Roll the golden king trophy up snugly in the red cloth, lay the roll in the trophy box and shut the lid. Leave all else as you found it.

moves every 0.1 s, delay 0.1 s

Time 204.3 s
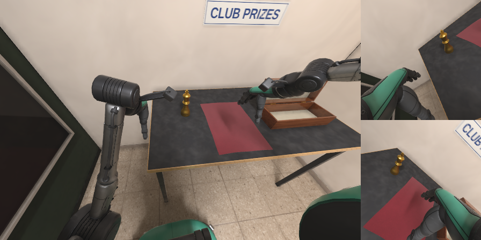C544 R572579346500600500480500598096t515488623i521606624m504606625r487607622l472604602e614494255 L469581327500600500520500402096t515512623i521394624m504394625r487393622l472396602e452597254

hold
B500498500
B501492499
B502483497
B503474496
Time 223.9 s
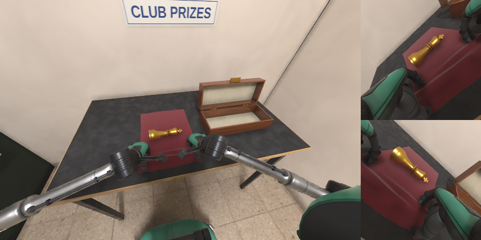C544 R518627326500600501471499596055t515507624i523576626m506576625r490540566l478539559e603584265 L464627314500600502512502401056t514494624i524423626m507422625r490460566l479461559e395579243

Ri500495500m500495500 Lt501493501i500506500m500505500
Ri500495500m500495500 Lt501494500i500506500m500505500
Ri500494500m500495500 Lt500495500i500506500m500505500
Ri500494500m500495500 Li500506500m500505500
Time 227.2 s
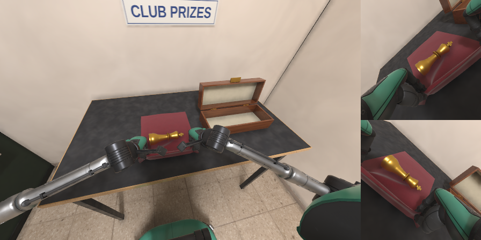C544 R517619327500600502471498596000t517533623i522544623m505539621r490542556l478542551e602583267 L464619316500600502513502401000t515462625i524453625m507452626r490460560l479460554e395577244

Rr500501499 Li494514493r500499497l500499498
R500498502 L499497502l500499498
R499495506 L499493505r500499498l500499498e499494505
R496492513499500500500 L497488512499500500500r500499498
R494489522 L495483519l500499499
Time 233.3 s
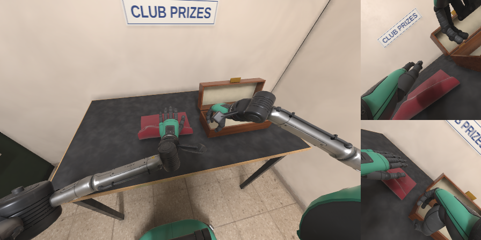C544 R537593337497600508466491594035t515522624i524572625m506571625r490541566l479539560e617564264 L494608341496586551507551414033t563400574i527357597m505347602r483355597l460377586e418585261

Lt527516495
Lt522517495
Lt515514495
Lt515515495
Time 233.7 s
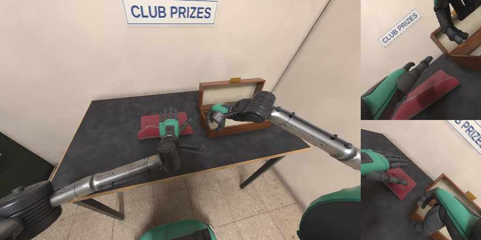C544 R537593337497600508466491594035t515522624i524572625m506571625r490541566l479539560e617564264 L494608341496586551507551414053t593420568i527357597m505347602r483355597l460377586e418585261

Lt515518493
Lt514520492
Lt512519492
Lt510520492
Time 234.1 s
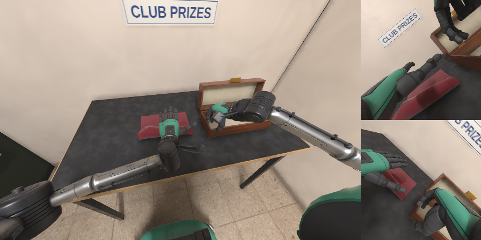C544 R537593337497600508466491594035t515522624i524572625m506571625r490541566l479539560e617564264 L494608341496586551507551414075t611441559i527357597m505347602r483355597l460377586e418585261

Lt509521491
Rt500494500i500506500m500506500 L500504499t508522490
Rt500489500i500512500m500512500 L500511498t506523489
Rt500484500i500516500m500516500 L501524496t504523489
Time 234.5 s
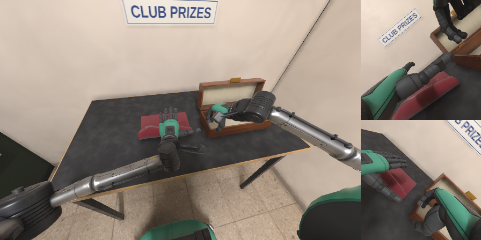C544 R537593337497600508466491594046t515517624i524577625m506577625r490541566l479539560e617564264 L494610341496586551507551415096t621467548i527357597m505347602r483355597l460377586e419585260

Rt500482500i500517500m500518500 L502537494t502523489
Rt500483500i500515500m500516500 L502543493t501518491e504510490
Ri500510500 L502542493e504508492
L501535496
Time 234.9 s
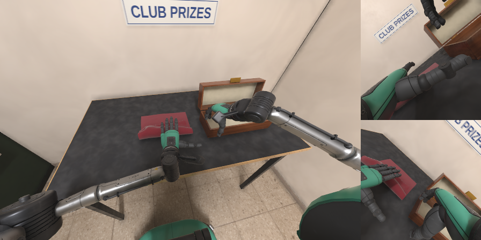C544 R537593338497600508466491594086t514496624i524597626m506597625r490541566l479539560e617564264 L494627338496586551507551414096t623491536i527357597m505347602r482355597l460377586e420589257

L500528500
L499519508
L499513517
L499509526
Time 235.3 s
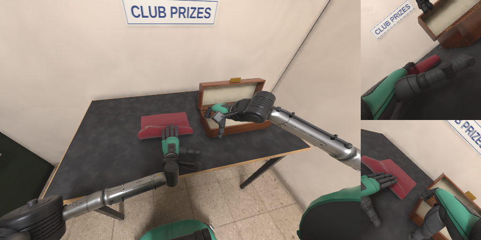C544 R537593338497600508466491594089t514495624i524598626m506598625r490541566l479539560e617564264 L494636341496586551507551414096t623492536i527357596m505347602r482355597l460377586e423591256

L498507532e511494514
L497506536r500501501e512492516
L497504538e514492516
L497503537e515492515
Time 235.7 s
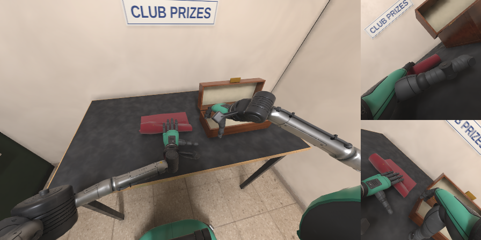C544 R537593338497600508466491594089t514495624i524598626m506598625r490541566l479539560e617564264 L493638356495586552507552415096t623492536i527357596m505346602r482355597l461376584e429588262

L497503537
L497502537
L498503537500501500500
L497500535
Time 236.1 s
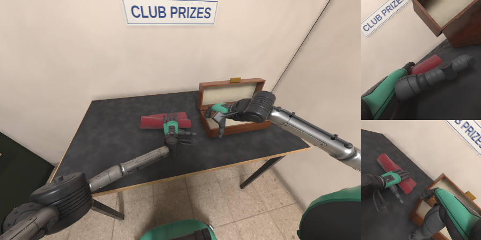C544 R537593338497600508466491594089t514495624i524598626m506598625r490541566l479539560e617564265 L492638371495586552506552415096t623492536i527357596m505346602r482355597l460376584e437584269

L498495531
L498488522
L499479510e496490508
L500477494500501499500
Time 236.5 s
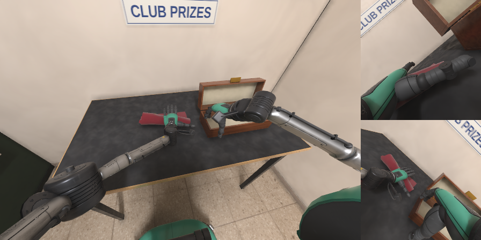C545 R537593337497600508466491594089t514495624i524598626m506598625r490541566l479539560e617564264 L491633380496586551506551415096t623492535i527357596m505346602r482355597l460377585e441580272

L500480478500503500500
L501486462500504500500
L502492451500505500500e464509481
L502496445500506500500e465508479
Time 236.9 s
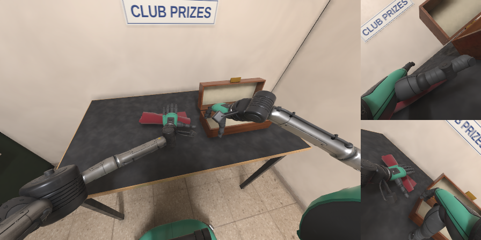C544 R537593337497600508466491594089t514495624i524598626m506598625r490541566l479539560e617564264 L492627367499585552502552415096t623492535i527357596m505346602r482355597l460377585e428582268

L503497442499506500500e467507477
L503497443499506500500e471506477
L503497446500506500500e475505478
L502498455500505500500e480503482
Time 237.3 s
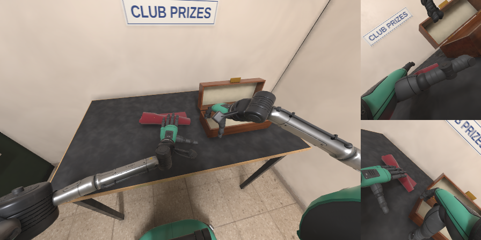C544 R537593338497600508466491594089t514495624i524598626m506598625r490541566l479539560e617564264 L494625344503585552494552415096t623492535i527357596m505346602r482355597l460377585e415585258

L501499468499504500500
L501499482
L501500492
hold
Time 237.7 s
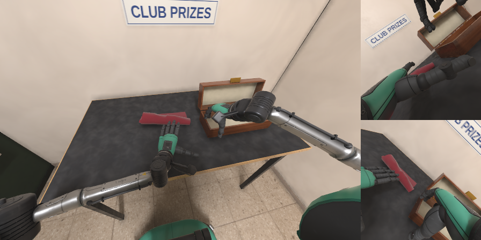C544 R537593337497600508466491594089t514495624i524598626m506598625r490541566l479539560e617564264 L494625334505586551491552415096t623492535i527357596m505346602r482355597l460377585e411586255

R500500500
hold
B502500500
B509500500
B519500500
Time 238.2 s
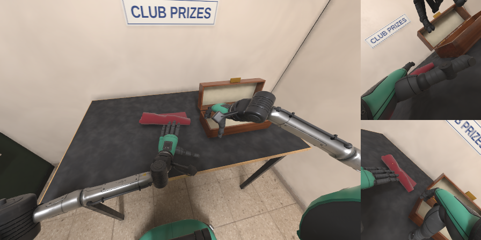C544 R537593338497600508466491594089t514495624i524598626m506598625r490541566l479539560e617564265 L494625335505586551491552415096t623492535i527357596m505346602r482355597l460377585e411586256

B528500500
B533500500
B534500500
B532500500
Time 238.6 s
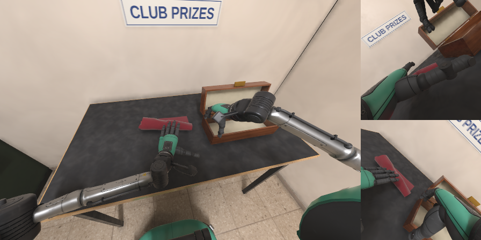C545 R537593337497600508466492594089t514495624i524598626m506598625r490541566l479539560e617564264 L495625334505586551491551415096t623492535i527357596m505346602r482355597l460377585e412586254

B527500500
B519500499
B510500500
hold
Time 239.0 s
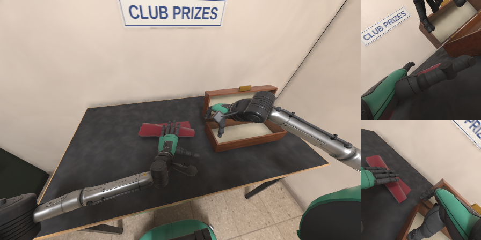C545 R537593337497600508466492594089t514495624i524598626m506598625r490541566l479539560e617564263 L495625334505586551491551414096t623492535i527357596m505346602r482355597l460377585e412586254

hold
hold
hold
hold
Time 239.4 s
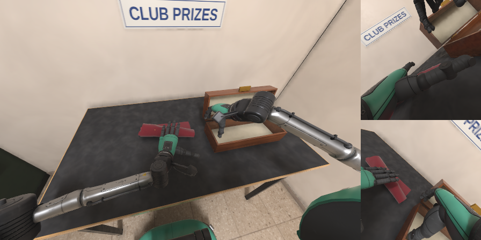C544 R537593338497600508466491594089t514495624i524598626m506598625r490541566l479539560e617564264 L494625334505586551491551415096t623492535i527357596m505346602r482355597l460377585e412586255

R502500499 L500504502500502500500
R504499497 L500509502500504500500
L498515504500505500500
R501500499 L497519505500505500500
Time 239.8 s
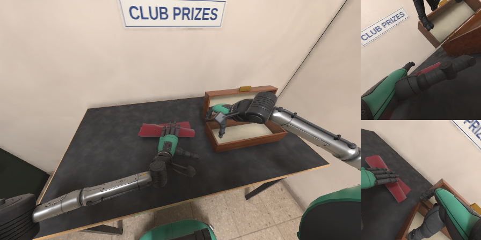C544 R538593337497600508466491594089t514495624i524598626m506598625r490541566l479539560e618562264 L494629335507586551487551415096t623492535i527357596m505346602r482355597l460377585e411586254

L497520507
L500517509
L503513516
L505509524e514499513
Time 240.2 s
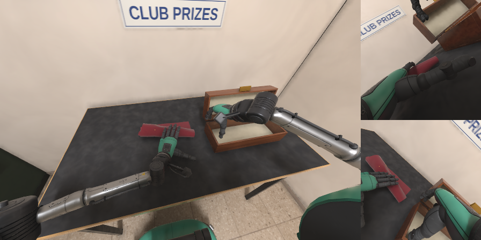C544 R538593337497600508466491594089t514495624i524598626m506598625r490541566l479539560e618562263 L494636340509586550485551415096t623492535i527357596m505346602r482355597l460377585e413587254

L506506530e516496517
L507505534
L508504536
L507504536
